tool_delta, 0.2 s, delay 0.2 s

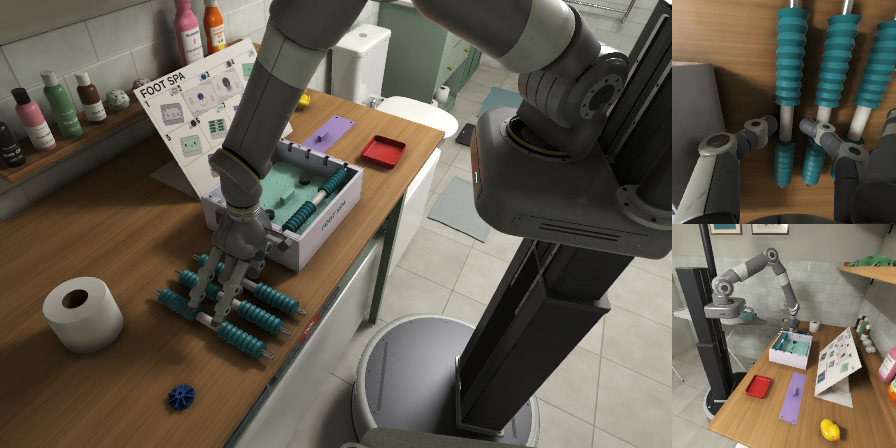R -146 696 554, -4 100 -6, -49 -7 -87, 30, tips 0 -21 176, 30 126 155, 0 32 178, -30 126 156. Base. Camera 731, 4 69 72, 100 -6 0

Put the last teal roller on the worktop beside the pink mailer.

R502488408504499515498t500498499i500498502m500492499r500499502
